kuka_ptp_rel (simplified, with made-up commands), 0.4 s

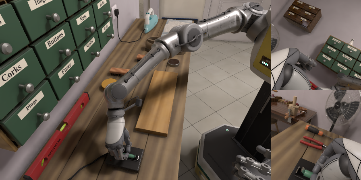R joints 98 14 -138 28 -161 -50 -50, 813 -12 38, -18 25 -95, 67 74 7, 0, tips 18 39 122, 20 57 124, 7 47 80, -11 44 71. L joints 36 91 -44 113 -126 -19 -80, 576 238 249, 22 -96 -18, -92 -14 -37, 104, tips 9 10 133, 25 -112 135, 7 -113 135, -11 -113 131. Torso joints 671. Camera 898 333 661, -28 -70 -66, -91 41 -6

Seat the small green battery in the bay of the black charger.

R: PTP_REL {A1 -1.08, A2 -0.55, A3 0.20, A4 -1.29, A5 -0.29, A6 -0.21, A7 -0.10}
R: SET_thumb({thumb_x -0.5, thumb_y 2.5, thumb_z -1.4})
R: SET_index({index_x 0.1, index_y -2.6, index_z -1.3})
R: SET_ring({ring_x 0.0, ring_y 0.0, ring_z -1.1})
L: PTP_REL {A1 0.22, A2 -0.13, A3 -0.18, A4 -0.15, A5 -0.21, A6 0.07, A7 0.21}
